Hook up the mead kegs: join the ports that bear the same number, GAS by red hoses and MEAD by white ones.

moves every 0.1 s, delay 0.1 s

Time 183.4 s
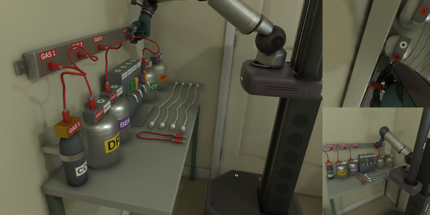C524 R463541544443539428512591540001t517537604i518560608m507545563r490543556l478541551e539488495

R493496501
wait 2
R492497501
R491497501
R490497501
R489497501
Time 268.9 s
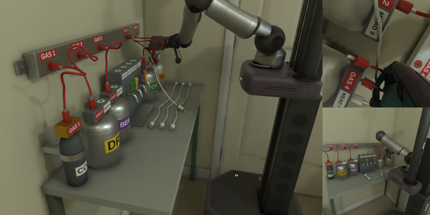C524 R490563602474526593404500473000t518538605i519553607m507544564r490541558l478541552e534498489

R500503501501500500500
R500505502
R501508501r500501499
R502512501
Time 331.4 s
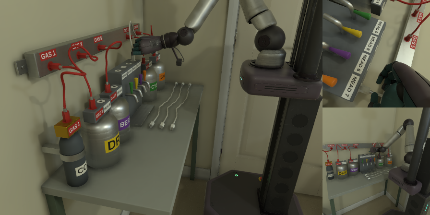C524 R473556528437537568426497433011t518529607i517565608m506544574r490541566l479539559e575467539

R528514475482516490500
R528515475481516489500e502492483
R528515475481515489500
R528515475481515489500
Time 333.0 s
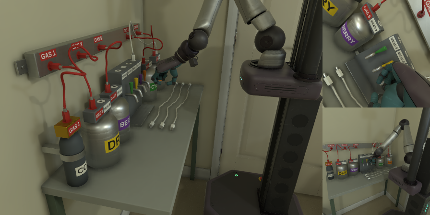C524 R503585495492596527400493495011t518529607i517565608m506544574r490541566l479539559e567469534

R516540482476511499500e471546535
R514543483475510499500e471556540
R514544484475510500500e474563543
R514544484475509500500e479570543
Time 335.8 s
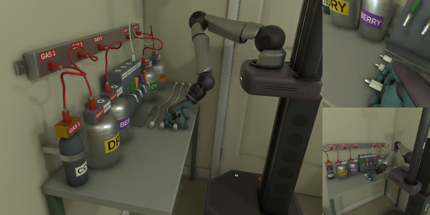C524 R516626476495595469401500515014t517527606i517568608m506544574r490541566l479539559e548524560

hold
Rt500498501
Rt500503501i500495500
Rt500504501
Ri500501500
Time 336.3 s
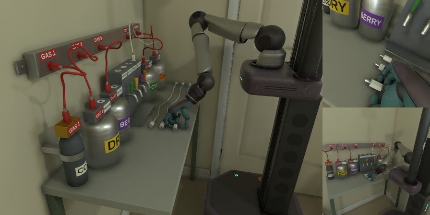C524 R516626476495595469401500515015t517526606i517567607m506544574r490541566l479539559e548524560

Rt500503500
hold
Rt500502500
Rt500503501
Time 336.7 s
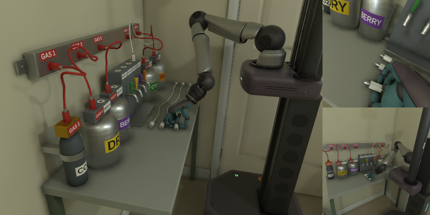C524 R516627476495595469401500515011t518530606i517568607m506544574r490541566l479539559e548524560

hold
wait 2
Rt499501500
Rt499500500
Rt500500499i501496499m500500499r500500499l500500499
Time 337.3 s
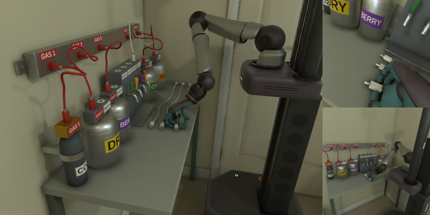C524 R516627476495595469401500515008t518533606i517568607m506544574r490541566l479539559e548524560

Rt500505497i501492497m500500497r500500497l500500497
Rt500508496i501490496m500500497
Rt500508497m500500497r500500497l501501497
Rt500504499i500496499m500500497r500500497
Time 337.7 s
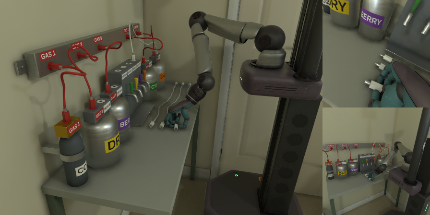C524 R516627476495595469401500515004t518534604i518563605m506544571r490541563l478539557e548525560

Rt500502500i500498500m500500497l501501498
Rt500501500i500499501m500500497r500500497l500500498
Ri500498500m500500497l500500498
R501499500t500503499i500496499m500500497r500501497l500500498
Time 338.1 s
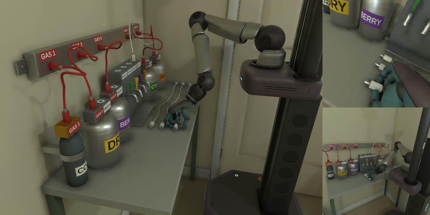C524 R516627476495595469401500515004t518534605i518564607m507544567r490541560l479540554e548525560

R501495500t500505498i501495498m500500497r500501497l500501498
R501489500t500506498i501494498
R501479500t500503499i500498499m500501498r500501498l500501499
R501472500t500502499i500499500l500501499
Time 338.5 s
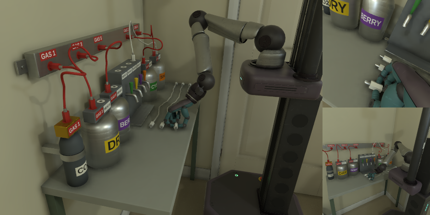C524 R516625476495595469401500515004t518534605i518563606m507544564r490541557l478541552e548524560

R501471500t501503499i501497500r500501499
R501475500t501504498r500501499e508475500
R501483500i500497499
Rt500505498i500497499
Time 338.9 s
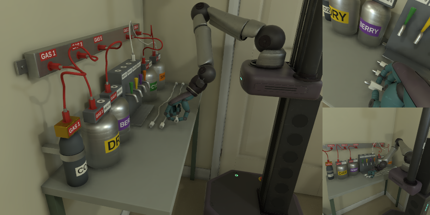C524 R516617476495595469401500515004t518534606i518563607m507545563r490543556l478542551e550515559

R501496500
hold
hold
hold
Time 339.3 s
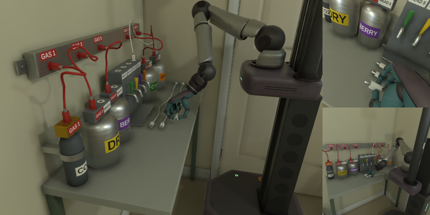C524 R516616476495595469401500515004t518535606i518563607m507545563r490543556l478542551e551513560

hold
hold
R500499501
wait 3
R500485493503497503500t501505498i501495498
R499469486506493505500t501509496i501492497m500500501r500500501
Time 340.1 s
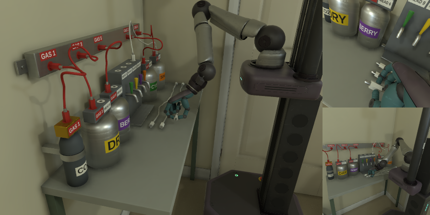C524 R516615476495595469401500515004t518535606i518563607m507545563r490543556l478542551e551513560

R499451476510489508500t501510495i501491496e498450468
R498440471512487510500m500501500
R498433467513486512500m500500499r499500500
R498430466514485512500e521429455
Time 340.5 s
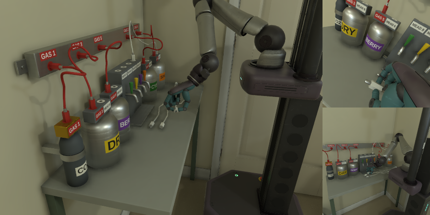C524 R514601470490597478400491504003t518536606i518562607m506545563r490543556l478542551e550500552

R498429466514484513500
R499429466514484512500
R499429466514484512500t502512494i502489495e546439460
R499429466514485512500t502514492i503487493e551445463
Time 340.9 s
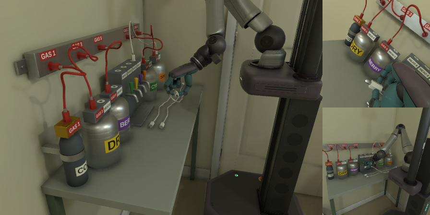C524 R513580460480598491403479485003t518536606i518562607m507545562r489543556l478542551e557479538

R499429466514485513500t502516491i503486492
R499429466514485513500t502518489i503484491
R499428466514484512500t502520488i502482490e559464470
R499428466514484512500t502520487i503481489
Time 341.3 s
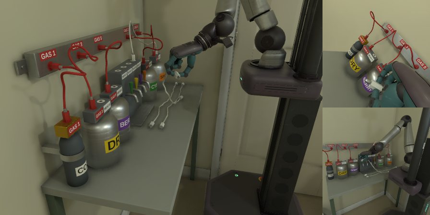C524 R511558450468595502410471466002t519537605i518562607m507545562r489543556l478542551e574462527

R499428466514484512500
R498431467514484513500e543484481
R495438470514484513500
R489451477514484513500
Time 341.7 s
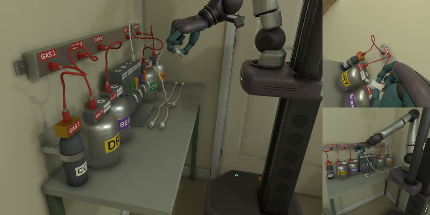C524 R509536440456589510422467447001t518537605i520562607m507545562r489543556l478542551e590454518

R479475489514484513500
R470499501515484514500
R462520512515483514500e456515514
R458533517516483515500e443524522
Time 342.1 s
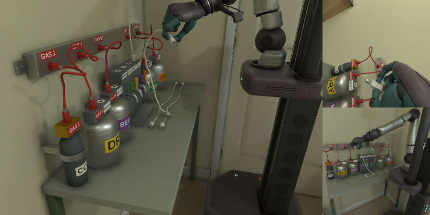C524 R502528436442580515437467430001t519537605i520562607m507545562r489543556l478542551e591453517

R456539521516483514500e438532529
R455540523516483514500t502516491i502484491r500501499
R455539525516483514500t502512494i501487494m500501499r500501498l500500499
R455537527516483515500t501508496i501491496
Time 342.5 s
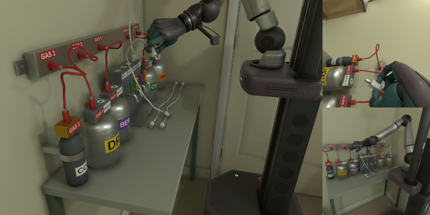C524 R488539443429568516455473415001t519537605i518562607m507545562r490543556l478542551e574461525

R456534529516483515500r500500499
R457530530516482514500e466544538
R458523531516482514500m500499501r500500501l501500501e475543539
R459518532517482514500e481542539
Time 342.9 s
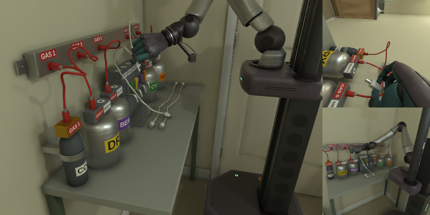C524 R473549451417555512475484405003t519536606i518562607m506546562r490543555l478542550e561474535

R460513533516483514500t501512493i502489494
R462510532515483513500t501511494i502490495
R468508528513486511500t500510495i501491496
R476506522510489508500
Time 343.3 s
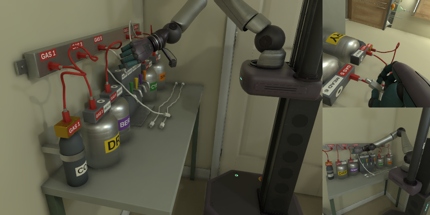C524 R461553461409541505494498400002t519536606i518562607m507545562r490543556l478542551e556486547

R486503514506493505500
R493501507503496503500
hold
hold
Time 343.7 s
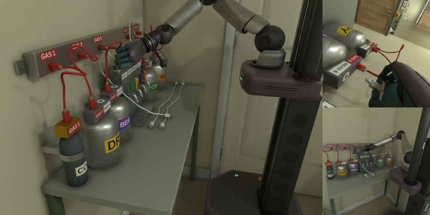C524 R455554465407536500502505400002t519536606i518562607m507545563r490543556l478542551e555494553

hold
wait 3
R502498500
hold
hold
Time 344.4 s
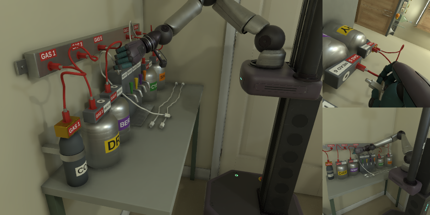C524 R455554465407536500502506400002t519536606i518562607m507545563r490543556l478542551e555494553

hold
hold
R497508502499501505500
R493517504498501509500
R491526505498501511500
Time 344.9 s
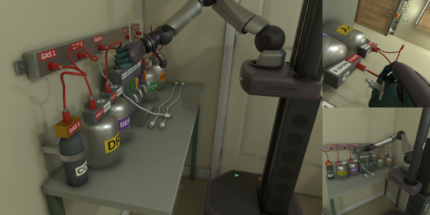C524 R455555465406534500502505400002t519536606i518562607m507545563r490543556l478542551e555495553

R491527506498501510500
R494523504
R498518502
R500511501
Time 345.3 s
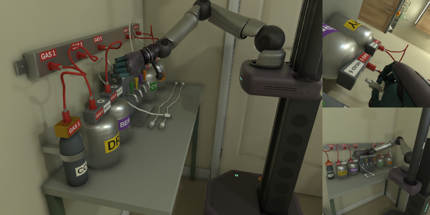C524 R452563467403525500501504400002t519536606i518562607m507545563r490543556l478542551e551510559

R501506501500500501500
hold
hold
R501499500
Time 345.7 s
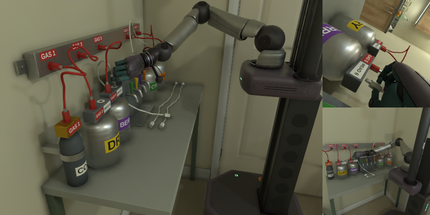C524 R452565467403524500500504400002t519536606i518562607m507545563r490543556l478542551e550514560

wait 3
R500499499
R499500499
R499500498
R500500499
